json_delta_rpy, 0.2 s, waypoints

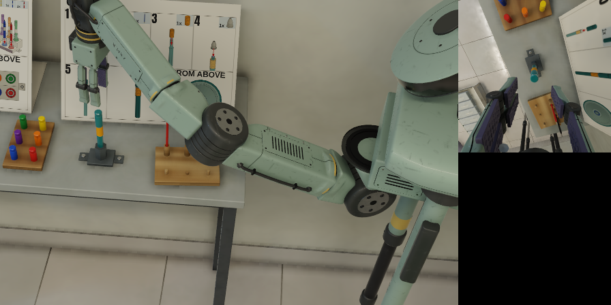R 821 -12 223, 0 0 -100, -8 -100 0, 50. Camera 313 1101 1341, 12 -67 -73, -96 -26 7

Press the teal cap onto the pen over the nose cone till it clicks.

{"done": true}
